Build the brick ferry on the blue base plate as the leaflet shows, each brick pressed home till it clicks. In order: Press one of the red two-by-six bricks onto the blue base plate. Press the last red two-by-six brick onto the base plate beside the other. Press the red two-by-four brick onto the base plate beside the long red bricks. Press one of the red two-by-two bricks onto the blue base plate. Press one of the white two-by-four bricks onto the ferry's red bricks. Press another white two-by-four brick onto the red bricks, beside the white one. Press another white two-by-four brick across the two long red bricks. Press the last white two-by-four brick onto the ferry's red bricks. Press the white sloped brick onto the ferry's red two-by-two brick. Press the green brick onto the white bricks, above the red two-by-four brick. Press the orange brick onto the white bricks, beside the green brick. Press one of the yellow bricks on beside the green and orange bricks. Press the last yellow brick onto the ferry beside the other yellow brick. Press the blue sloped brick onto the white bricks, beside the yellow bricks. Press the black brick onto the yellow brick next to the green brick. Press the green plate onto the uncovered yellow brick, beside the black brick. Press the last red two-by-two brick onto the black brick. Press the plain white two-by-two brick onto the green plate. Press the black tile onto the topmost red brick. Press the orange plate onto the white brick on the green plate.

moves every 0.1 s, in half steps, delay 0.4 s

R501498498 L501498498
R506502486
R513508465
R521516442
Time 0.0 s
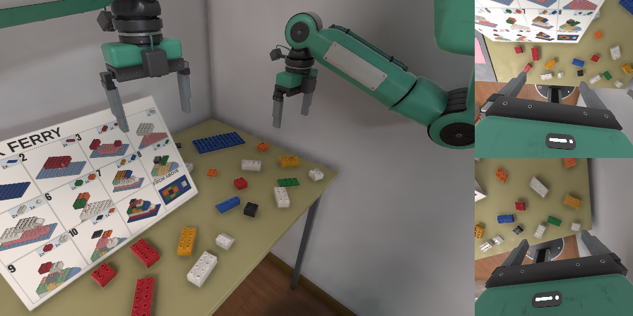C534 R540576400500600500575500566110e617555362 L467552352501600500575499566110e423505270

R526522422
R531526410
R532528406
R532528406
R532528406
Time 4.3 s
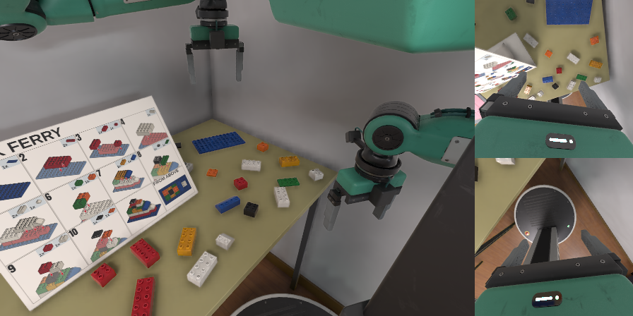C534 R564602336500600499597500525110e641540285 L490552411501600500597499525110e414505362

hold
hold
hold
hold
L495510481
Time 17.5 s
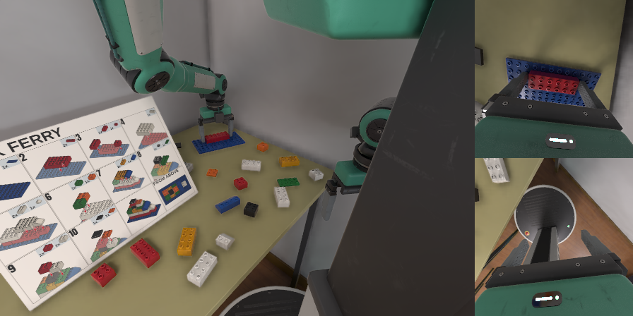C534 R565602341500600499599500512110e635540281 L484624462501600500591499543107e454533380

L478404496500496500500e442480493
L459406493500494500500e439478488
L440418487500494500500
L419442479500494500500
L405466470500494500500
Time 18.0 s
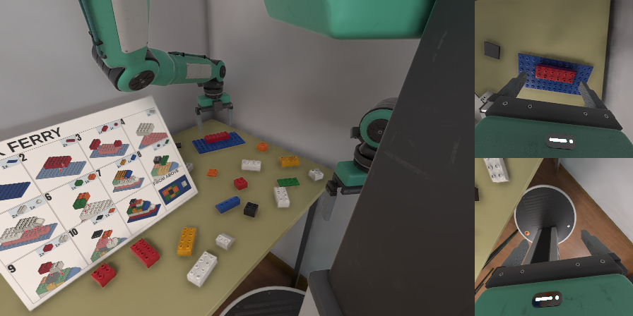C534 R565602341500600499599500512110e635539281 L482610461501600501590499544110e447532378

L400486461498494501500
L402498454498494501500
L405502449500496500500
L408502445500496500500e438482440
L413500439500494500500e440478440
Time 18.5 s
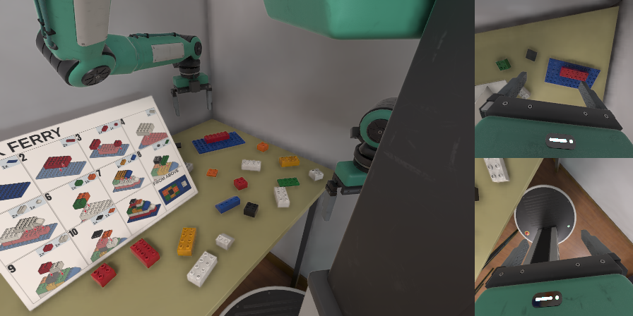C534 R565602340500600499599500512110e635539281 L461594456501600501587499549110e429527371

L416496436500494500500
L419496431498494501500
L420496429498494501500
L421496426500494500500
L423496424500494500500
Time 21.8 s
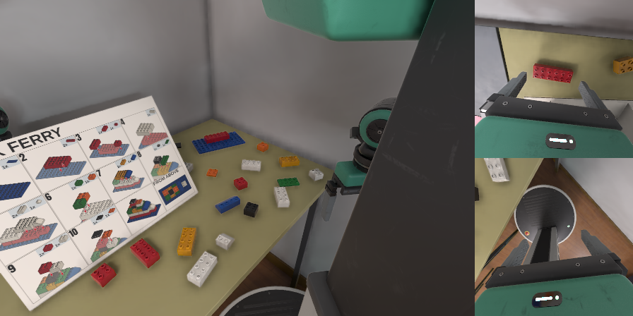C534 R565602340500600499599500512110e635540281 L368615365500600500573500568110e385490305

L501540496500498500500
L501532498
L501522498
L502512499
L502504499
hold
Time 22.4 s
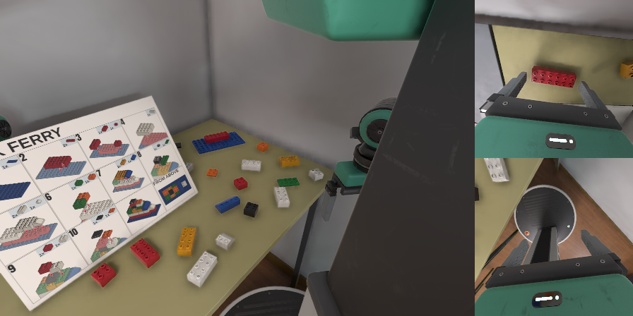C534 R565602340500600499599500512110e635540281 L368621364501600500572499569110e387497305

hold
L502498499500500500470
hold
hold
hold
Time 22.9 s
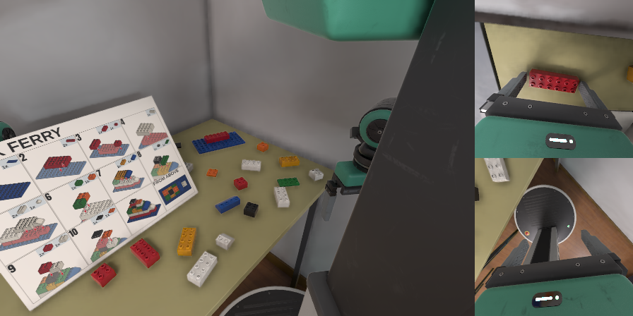C534 R565602340500600499599500512110e635540281 L368625364500600500572500569110e389500306

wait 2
L502470499
L503440503
L509416510500502500500
L515404517500504500500
L521402530500506500500
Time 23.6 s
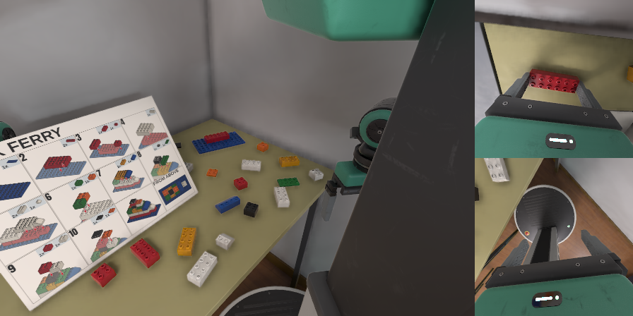C534 R565602340500600499599500512110e635540281 L368625364501600500572500569094e389500306

L526406543500506500500
L536416554500506500500
L542426563500506500500
L550440569500504500500
L557450571499504498500
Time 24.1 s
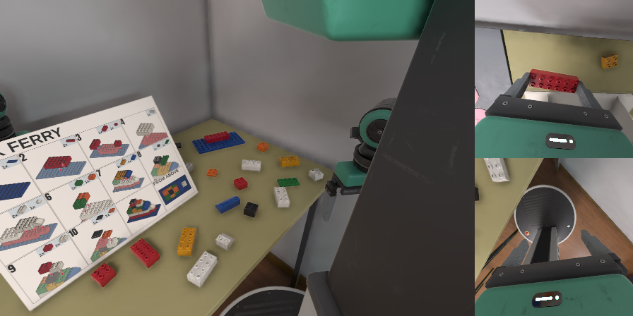C534 R565602340500600499599500512110e635540281 L370604368500600500574500567094e382480305

L563460576500506500500
L565468577500506500500
L571478576500504500500
L574484573500504500500
L577490570502506499500
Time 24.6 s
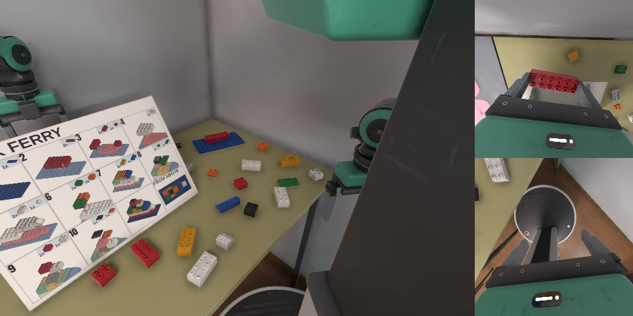C534 R565602340500600499599500512110e635540281 L383585386500600500577500563094e381478308

L579494569502506499500
L583502566501504502500
L586506563501504502500e537556565
L587512559500506500500e538550564
L586514557502506499500
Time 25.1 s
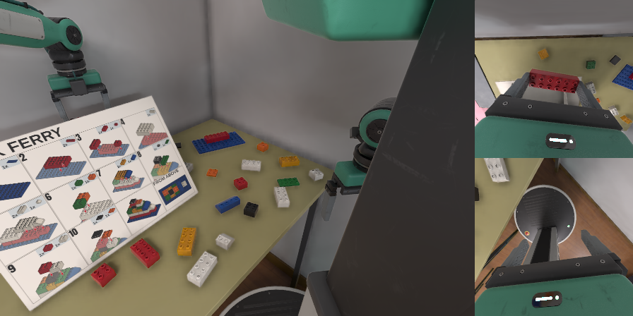C534 R565602340500600499599500512110e635540281 L402579407501600500581500559094e387498319

L589518552502506499500
L589522550500506500500
L590526548500504500500
L591528545502504499500
L593530543502506499500
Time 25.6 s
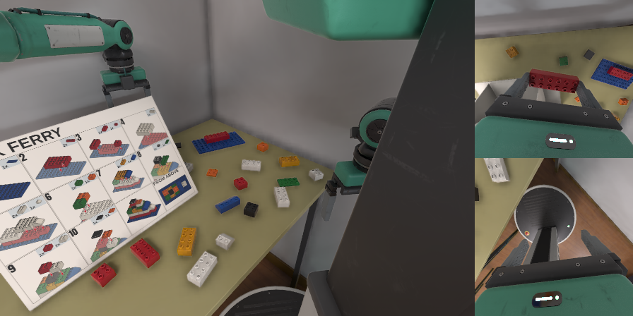C534 R565602341500600499599500512110e635540281 L426582425500600500584500555094e398514337

L590532541500506500500
L590536539500504500500
L591538537502504501500
L589542536502506501500e568520550
L586546534502506499500e570516549
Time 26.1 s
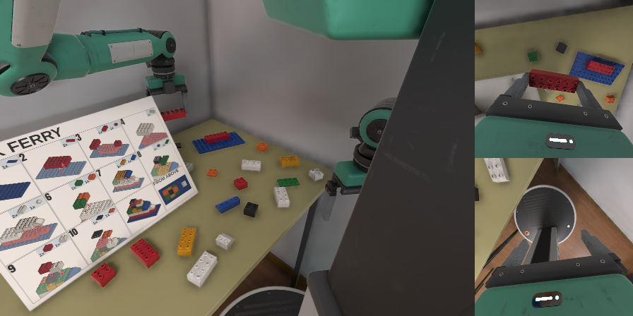C534 R565602341500600499599500512110e635540281 L450590439500600500586500550094e414526353

L581554530500506500500e572516542
L571558526500506500500
L553554519
L531546508
L511526501
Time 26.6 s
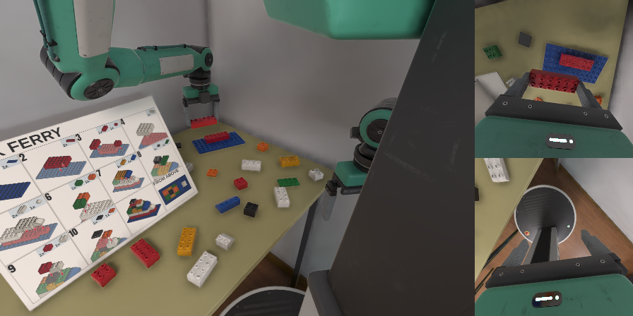C534 R565602340500600499599500512110e635539281 L475602449500600500589500546094e433533367

L501506498
L499498498
hold
hold
L499508498
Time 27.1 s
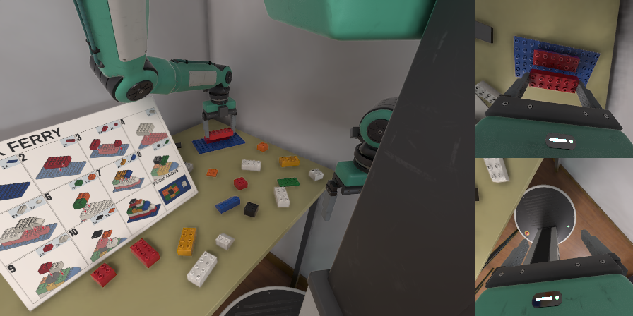C534 R565602341500600499599500512110e635540281 L487615454500600500590500544094e447536373

L499518498499500498500
L500524500
L500524500
L500516500
L498508501
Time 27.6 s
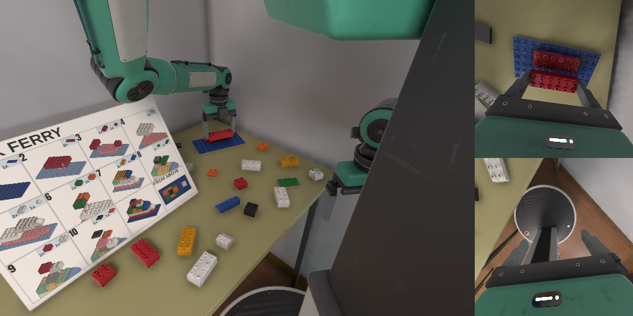C534 R565602340500600499599500512110e635540281 L487617454500600500590500544094e447536373

hold
hold
hold
hold
hold
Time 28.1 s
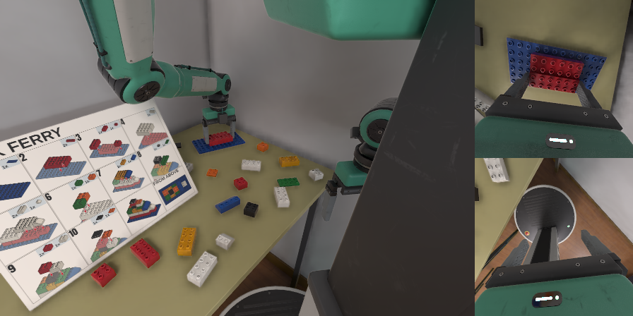C534 R565602341500600499599500512110e635540281 L487622454501600500590499544094e450537374

L499498496
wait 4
L500500500
L500502500
hold
L501500498
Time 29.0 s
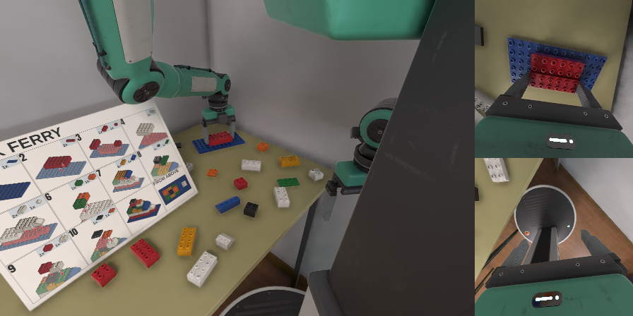C534 R565602340500600499599500512110e635540281 L487622454501600500590499544094e450537374

L501502498
L501510498
L501518496
L501528496
L501534496
L500534494
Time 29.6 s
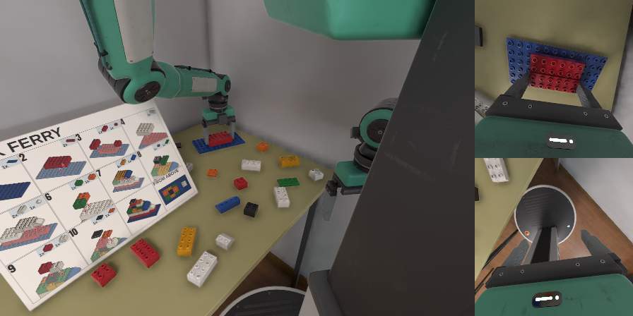C534 R565602340500600499599500512110e635540281 L487623454501600500590499544094e451537374

L500532494
hold
hold
L501512496
L499502498499500498512
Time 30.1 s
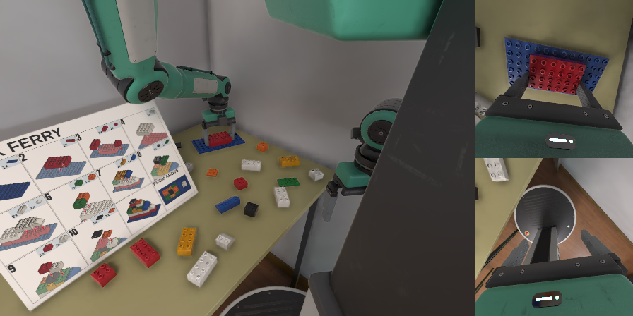C534 R565603340500600500599500512110e635540281 L487624454501600500590499544095e452537374

L501500498
L501498498
hold
L501492498
L499468496
L500442494500502500469
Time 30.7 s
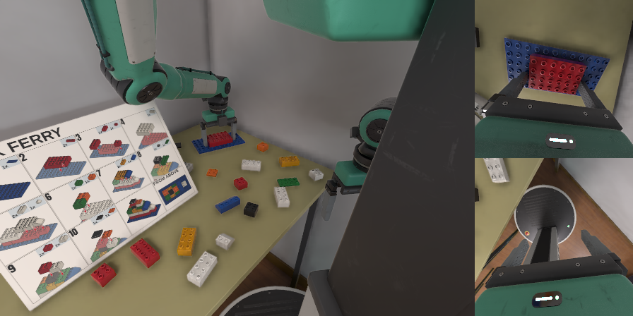C534 R565602341500600499599500512110e635540281 L487624454501600500590499544107e451537374

L502420485500510500500e454484492
L503406472500518500500
L503408451500522500500
L506422432500524500500
L507444413498524501500
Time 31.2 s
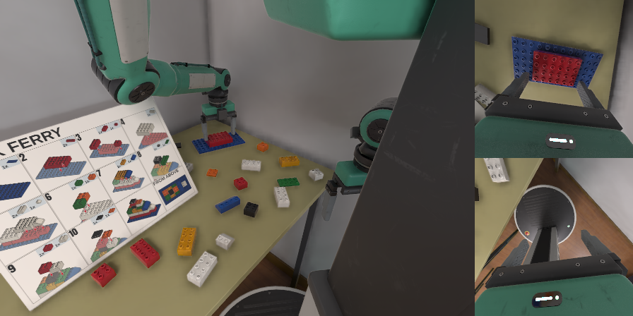C534 R565602341500600499599500512110e635540281 L487615453501600500591499542090e448537373

L508466400498524501500
L507486392498524501500
L505500391500524500500e451498443
L503510389500524500500
L499514390498524501500
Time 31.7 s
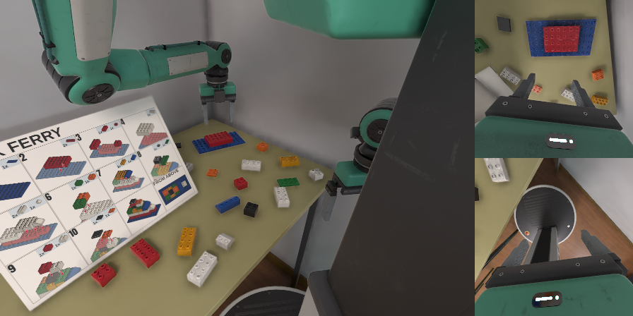C534 R565602340500600499599500512110e635539281 L488595436501600500598499522075e432534364

L495516393498524501500
L492514394500524500500
L487512392500524500500
L481508393498524501500
L473508395498524501500
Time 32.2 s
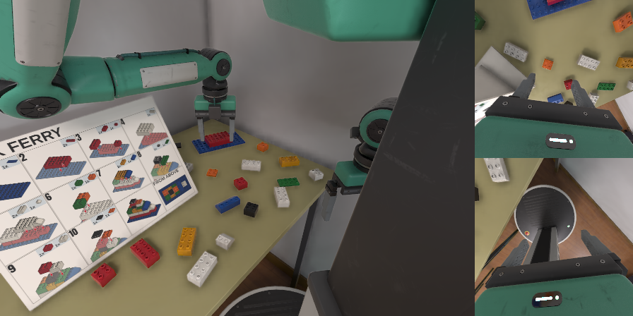C534 R565602340500600499599500512110e635540281 L489596409501600500600499501075e419534348

L468508399500524500500
L461508403500524500500e450446445
L455508405500522500500e451440449
L449510406500522500500
L448514409498524501500
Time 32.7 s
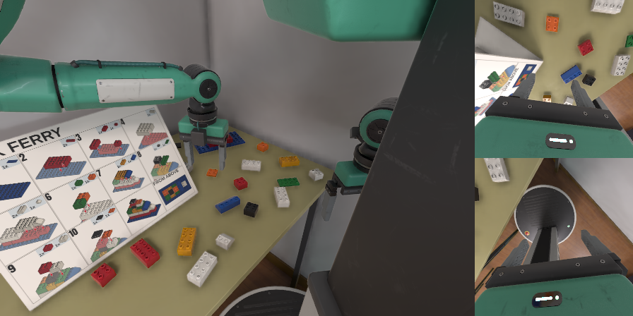C534 R565602340500600499599500512110e635540281 L483599378500600500597500476075e407528330

L442520412498524501500
L439526415500524500500
L439530421500524500500
L442536427500522500500
L453542442501514502500
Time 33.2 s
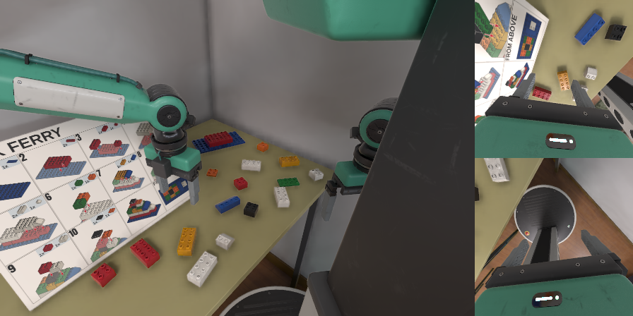C534 R565602340500600499599500512110e635540281 L469603352500600500589500455075e394511315

L469540463501508502500
L487524483
L497506497498500501500
hold
hold
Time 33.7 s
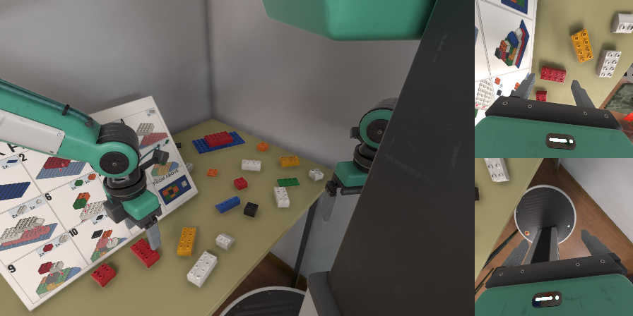C534 R565602340500600499599500512110e635540281 L453613333500600501579500439075e387498307

hold
hold
L502500499
L504500501
hold
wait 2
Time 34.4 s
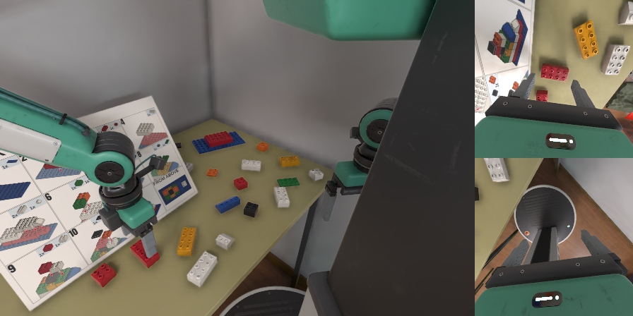C534 R565602340500600499599500512110e635540281 L452615332500600500579500438075e388498306

L504516501
L505534503
L504536501
L502532499
L500524500
L502514501
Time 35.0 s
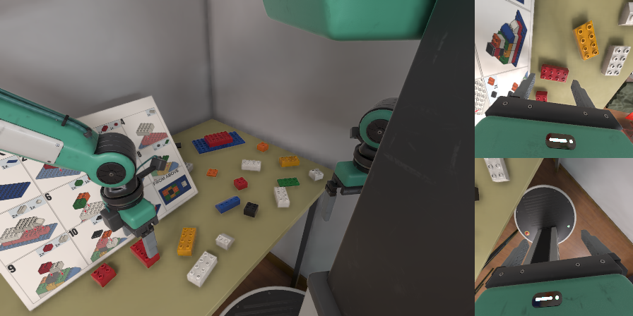C534 R565602340500600499599500512110e635540281 L452617332500600500579500438075e388500306

hold
hold
L502498499500500500472
hold
hold
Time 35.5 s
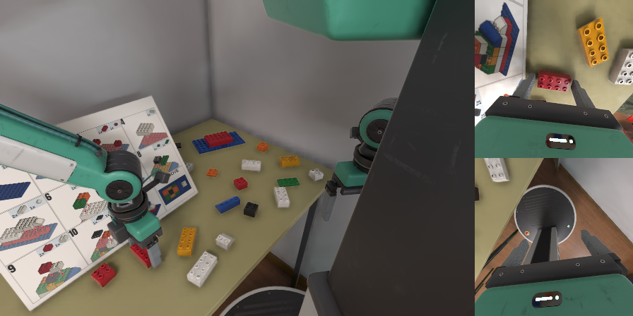C534 R565602340500600499599500512110e635540281 L453625332500600500579500438075e391505306

hold
hold
hold
L502472501
L505442503
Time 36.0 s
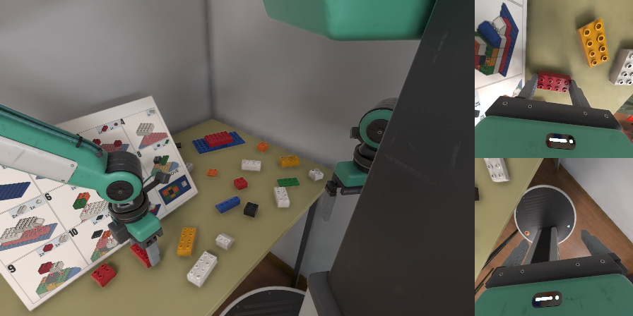C534 R565602340500600499599500512110e635540281 L453625332500600500579500438062e391505306

L511418509500504500500
L517406518500508500500
L527408532500508500500
L539418549500508500500e496492524
L550440567500510500500e508524535
L555460580500510500500e518550543
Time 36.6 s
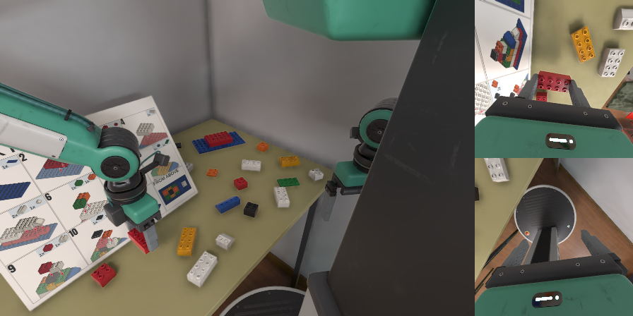C534 R565602340500600499599500512110e635540281 L454611334500600500578500437062e388499306

L554478589500508500500e528564550
L551492594500508500500e534568557
L548500597500510500500e538564562
L541506596501510502500e539558566
L537510598502508501500e541550567
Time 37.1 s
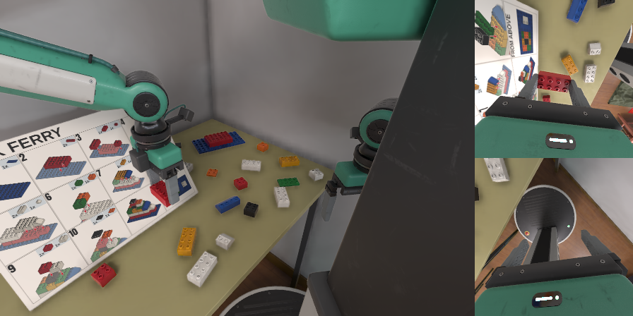C534 R565602340500600499599500512110e635540281 L466594351500600500572500430062e388500314

L536510600502508499500
L532512601500510500500
L528514600500510500500
L526514601500508500500
L525514599502508499500
